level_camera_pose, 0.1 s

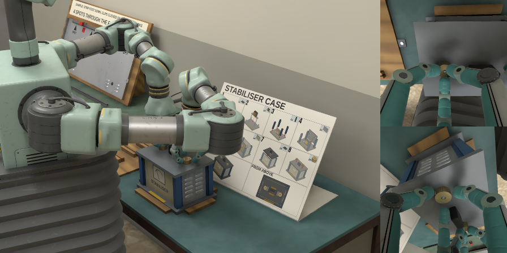R -32 763 1488, -12 98 16, -95 -16 28, 33, tips 0 -25 146, 21 12 147, -21 13 146. L -105 761 1584, 1 100 0, 92 -1 -40, 12, tips 0 13 144, 11 -8 145, -14 -6 145. Base. Camera 909, -1 41 91, 100 3 0
R492691622488598516405484528033t500500500i500500500m500500500 L474690646501600500592499460012t500500500i500500500m500500500 B500500500

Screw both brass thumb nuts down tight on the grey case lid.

R492691622488598516405483528033t500501500 L473691646501600500590500457000t500487492i481512486m521510487
